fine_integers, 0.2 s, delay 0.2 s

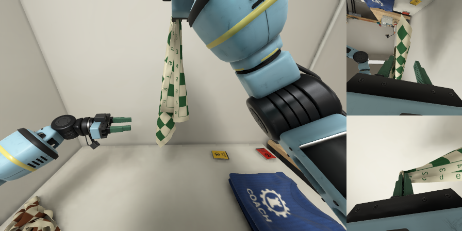R 548 -16 1605, 99 3 -16, -16 -2 -99, 2. L 532 190 1236, 28 -96 -8, 96 27 8, 54. Base. Head 0 25. Camera 106 0 1473, 91 0 -42, 0 -100 0
54771,-1600,160491,-13532,12959,-11149,191,53161,18991,123622,10989,13425,-9097,5363,0,0,0,7,4374

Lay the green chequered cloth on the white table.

54784,-1612,160472,-13542,12968,-11138,0,53227,17578,123004,11790,12444,-11321,5063,-1,-8,-1,4,4401
